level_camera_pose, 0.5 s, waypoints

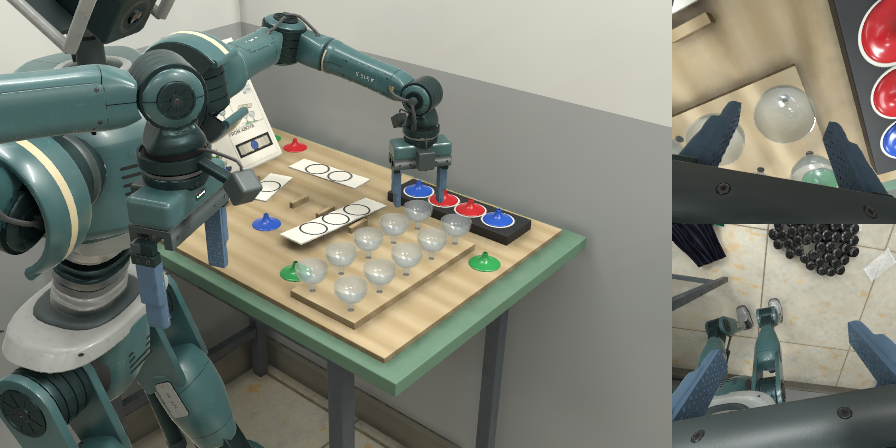R -156 450 708, 0 100 0, -36 0 -93, 110. L 151 712 1422, 0 100 0, 98 0 20, 75. Base. Camera 807, -1 48 88, 100 1 0
R461612427500600500464500407110 L538678605500600500598500520075 B500500500

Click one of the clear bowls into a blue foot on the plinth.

L538683605500600500598500520044
